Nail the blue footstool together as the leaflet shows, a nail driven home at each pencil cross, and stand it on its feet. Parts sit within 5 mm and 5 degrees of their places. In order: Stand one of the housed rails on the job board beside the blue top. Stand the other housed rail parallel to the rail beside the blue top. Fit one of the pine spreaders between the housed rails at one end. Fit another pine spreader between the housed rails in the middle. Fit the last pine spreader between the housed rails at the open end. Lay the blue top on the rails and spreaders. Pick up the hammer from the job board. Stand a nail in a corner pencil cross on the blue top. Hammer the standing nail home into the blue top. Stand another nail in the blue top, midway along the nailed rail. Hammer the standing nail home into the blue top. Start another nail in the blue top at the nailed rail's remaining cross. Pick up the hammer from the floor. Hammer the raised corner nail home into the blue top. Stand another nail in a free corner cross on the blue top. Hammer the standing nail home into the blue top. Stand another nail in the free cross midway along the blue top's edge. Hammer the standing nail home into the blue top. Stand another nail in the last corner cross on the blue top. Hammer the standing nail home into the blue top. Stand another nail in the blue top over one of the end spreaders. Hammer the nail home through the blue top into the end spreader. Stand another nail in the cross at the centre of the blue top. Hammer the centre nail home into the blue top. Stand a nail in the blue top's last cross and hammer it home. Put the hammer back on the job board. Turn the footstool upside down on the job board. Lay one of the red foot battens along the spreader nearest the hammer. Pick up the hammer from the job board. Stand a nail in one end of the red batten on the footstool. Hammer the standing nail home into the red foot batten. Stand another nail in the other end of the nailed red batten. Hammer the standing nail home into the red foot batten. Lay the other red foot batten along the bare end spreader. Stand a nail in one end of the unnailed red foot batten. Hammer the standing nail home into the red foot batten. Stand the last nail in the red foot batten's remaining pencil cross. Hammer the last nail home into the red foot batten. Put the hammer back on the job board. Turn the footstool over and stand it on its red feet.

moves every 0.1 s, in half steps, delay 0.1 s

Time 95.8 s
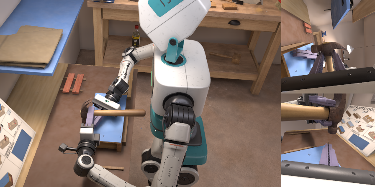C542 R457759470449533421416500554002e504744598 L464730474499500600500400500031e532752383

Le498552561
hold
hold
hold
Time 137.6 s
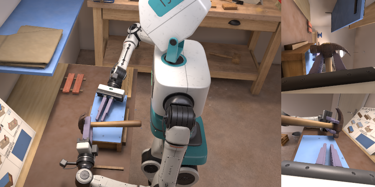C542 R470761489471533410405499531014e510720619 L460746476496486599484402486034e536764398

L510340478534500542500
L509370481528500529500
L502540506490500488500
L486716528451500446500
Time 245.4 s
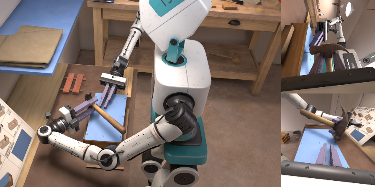C542 R470761511471533410405500530014e520700629 L465733501572482567485402489032e486745427

L510656518446502502500e501496497
L503542501489500497500e502504499
L489354478547500502500e496494499
L491386478530500516500
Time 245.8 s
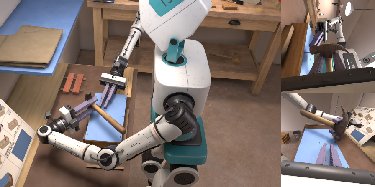C542 R470761511471533410405500530014e520700629 L465732501572481567486402487032e486744427

L507528489476500529500
L505572496468498519500
hold
L498502501
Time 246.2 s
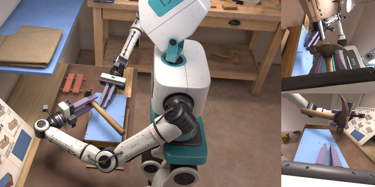C542 R470761511471533410405500530014e520700629 L466737500573500568500400500032e485742423

hold
L500490500504502499500
L497444503525502486500
L495404504544502473500
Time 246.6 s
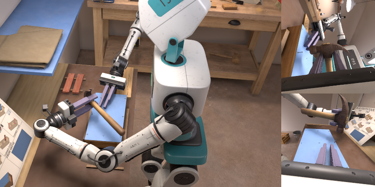C542 R470761511471533410405500531014e520700629 L466732500573491567496400492032e485742425

L496428499533502479500
L499498503504500492500
L506644519451500499500
L512734525422500500500e503504495
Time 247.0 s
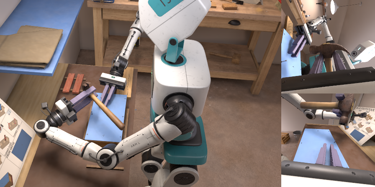C542 R470761511471533410405500531014e520700629 L466736502572486568487401494032e486745427

L503548503485500499500e500500494
L492356482545500503500e496494495
L489336478554500500500
L499446492513500502500
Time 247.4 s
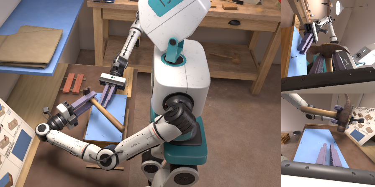C542 R470761511471533410405500530014e520700629 L465725500572476565487403479032e485744427

L507634517454500500500
L510730526422500500500
L503546503485500499500e501502497
L494354481547500502500e496496495
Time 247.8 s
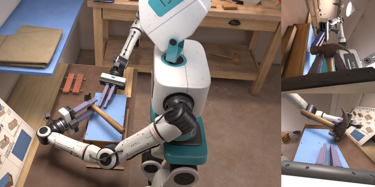C542 R471761511471533410405500531014e520700628 L467745503572492569487401503032e486744427

L489334478556500499500e494496502
L499444490515502501500
L507632517454500500500
L510728526424500499500
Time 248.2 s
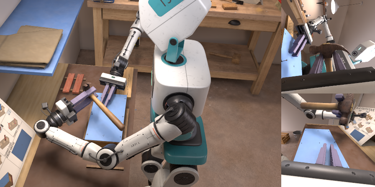C542 R471761511471533410405500531014e520700629 L466737502573487567488401494032e486744427

L501546504487500498500e503504497
L495354483546500500500e498496494
L490334480554500498500
L499444490515500501500
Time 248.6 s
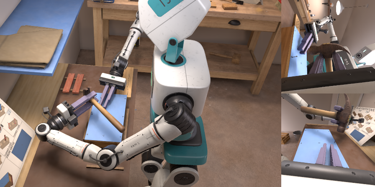C542 R470761511471533410405500531014e520700629 L465725500572477565487403480032e485744427

L507634517456500499500
L510730526424500499500
L501546504485500499500e501500496
L495352483544500501500e496494493
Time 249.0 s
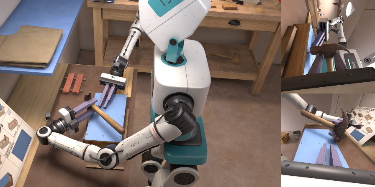C542 R471761511471533410405500531014e520700628 L466745503572492569487401502032e486744427

L490334480554500500500
L499444490515502501500
L507634515456500499500
L510730526424500499500
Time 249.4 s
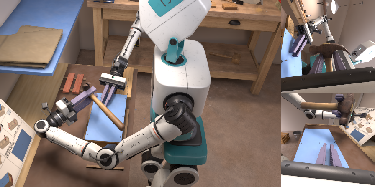C542 R471761511471533410405500531014e520700629 L466737502573487568488401494032e486744427

L503546503487500498500e503502495
L495352483546500500500e498496492
L490334480554500498500
L499444490515502501500
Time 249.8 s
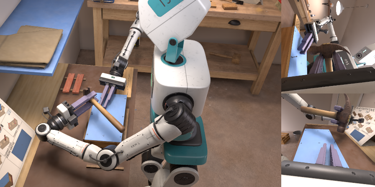C542 R470761511471533410405500530014e520700629 L465725501572477565487403480032e485744427

L507634517456500499500
L510730526422500500500
L503546503485500499500e503500495
L494352481546500500500e498494494
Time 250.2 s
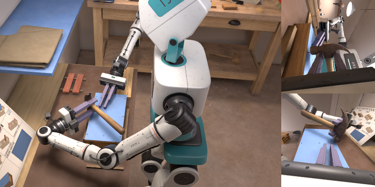C542 R471761511471533410405500531014e520700629 L467745503573493568487401503032e486744427

L489334478556500499500
L499446490515500501500
L507634517454500500500
L510730526422500500500
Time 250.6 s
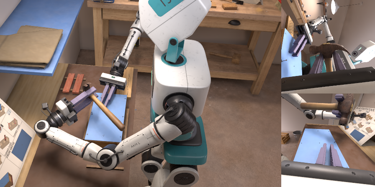C542 R471761511471533410405500531014e520700629 L466737502572487568488401494032e486745427

L501546504487500498500e501500497
L495352483546500500500e496496495
L490334480554500500500e494496502
L499444490515502501500e496494501
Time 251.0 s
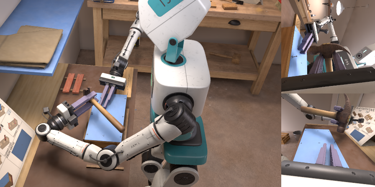C542 R470761511471533410405500530014e520700629 L465725501572478565487403480032e485744427

L507632517456500499500e505504494
L510730526424500499500e506506498
L501546504485500499500e503504497
L494352481544500501500e499498496
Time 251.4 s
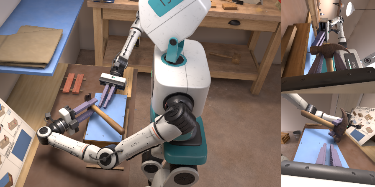C542 R471761511471533410405500531014e520700629 L467745503573492568487401503032e486744427

L490334480554500500500
L499446492515500501500
L507634517456500499500
L510730524424500499500
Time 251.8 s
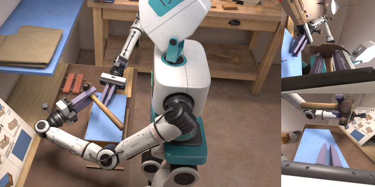C542 R471761511471533410405500531014e520700629 L466737502572487568487401494032e486745427

L501546504485500499500e501500496
L495360483541500504500e495492491
L493384479531502513500
L505510488481500527500
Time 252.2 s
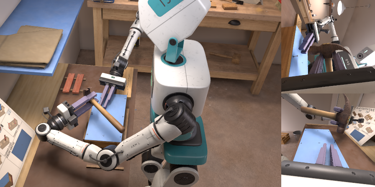C542 R470761511471533410405500531014e520700629 L466730501573485566492401488032e485743426

L505556496473498519500
L499520498490500507500
L498500501498500501500
hold
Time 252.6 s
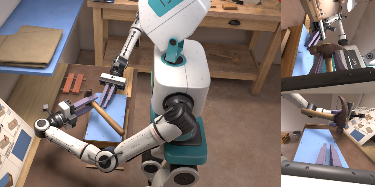C542 R470761511471533410405500531014e520700629 L466737500573500568500400500032e485742423

L497490499505500496500
L495446497528502483500
L494408495547502470500
L495432497534500476500
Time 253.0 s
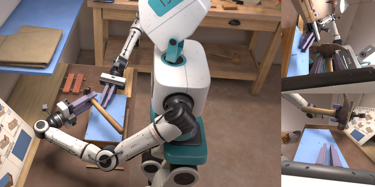C542 R470761511471533410405500531014e520700629 L465727500573479565489402482032e486745427

L499498503504500492500
L507642521453500498500e503502489
L511732528422500500500
L503550501485500499500
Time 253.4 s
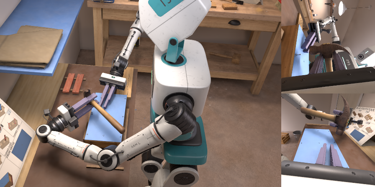C542 R471761511471533410405500531014e520700629 L466746502572489569484401500036e486745428

L494356481545500503500e499500498
L490336480552500500500e496496501
L499444492513500502500e496494499
L507634517454500500500e503502491
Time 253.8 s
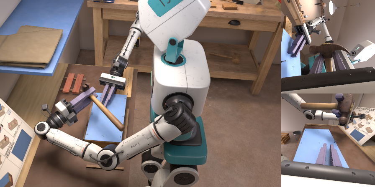C542 R471761511471533410405500531014e520700629 L466726500572475565485403479032e486745427

L510732526422500500500e503504495
L501546504485500499500e502502499
L493354483546500500500
L489334478556500499500
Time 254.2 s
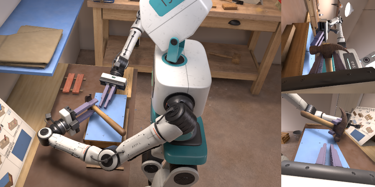C542 R470761511471533410405500530014e520700629 L466734501571479567484402486032e487746428

L499446490515500501500
L507634517454500500500e502500487
L510730526422500500500e501500491
L501546504485500499500e501502496
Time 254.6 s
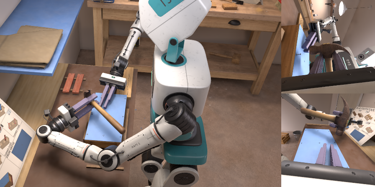C542 R470761511471533410405500531014e520700629 L466746502572490569485401501036e487745427

L493354483546500500500e498500501
L487334479554500500500e495498506
L499444490513500502500e496494501
L509634516456500499500e506504492
